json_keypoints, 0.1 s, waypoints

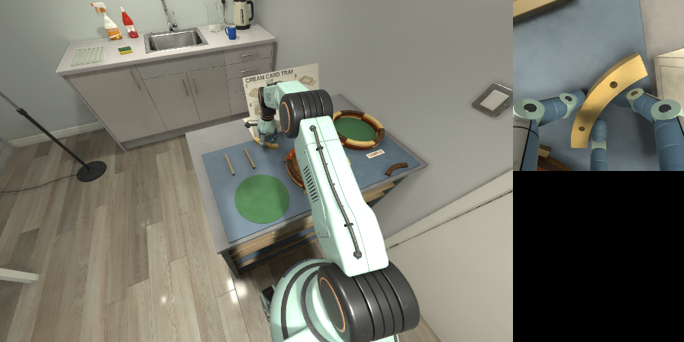R 649 -116 38, -1 0 -100, 69 -73 -1, 34, tips 0 -25 147, 22 14 147, -21 13 147. Base. Head -22 53. Camera 38 182 696, 56 -23 -80, -37 -93 0
{"arm": {"points": [649.3, -116.2, 157.7, 630.0, -96.0, 37.9, 667.3, -135.3, 37.6], "thumb": [0.0, -25.2, 147.0], "index": [22.1, 13.5, 146.8], "middle": [-20.7, 12.5, 146.8]}, "base": [0.0, 0.0, 0.000], "head": [-0.384, 0.925]}

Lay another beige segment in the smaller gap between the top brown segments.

{"arm": {"points": [649.3, -116.7, 159.7, 631.7, -98.0, 40.0, 665.6, -133.3, 39.5], "thumb": [0.0, -23.1, 145.9], "index": [19.6, 11.5, 145.7], "middle": [-17.8, 10.4, 145.8]}, "base": [-0.1, 0.6, -0.001], "head": [-0.376, 0.926]}
